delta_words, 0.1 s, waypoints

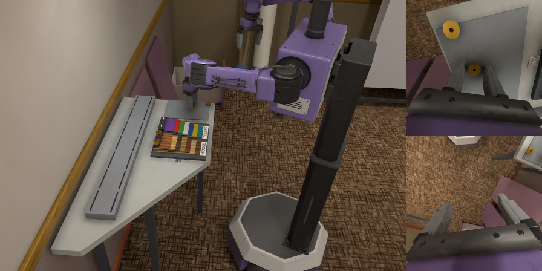R 233 677 1554, 0 100 0, -91 0 -42, 94. L -32 908 1379, 0 100 0, -45 0 -90, 40. Base. Camera 935, 1 63 78, 100 -2 0

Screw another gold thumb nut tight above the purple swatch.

R down 1 ccw 1 L left 1 down 5 tipaway 0 B500500500
